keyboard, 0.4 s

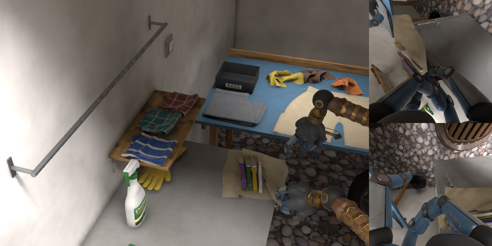R 480 1252 1498, -15 98 9, -93 -11 -36, 115, tips 0 -75 179, -26 0 109, 0 60 179, 17 0 140. L 354 1268 1236, -42 65 63, 71 67 -22, 0, tips 0 8 177, -27 0 110, -1 -10 178, 15 0 140. Base. Camera 2206, -1 59 81, 100 1 0

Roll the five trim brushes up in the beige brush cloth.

R> a10 r23 w3 k3 e4 j1 x1 L> d22 w10 q3
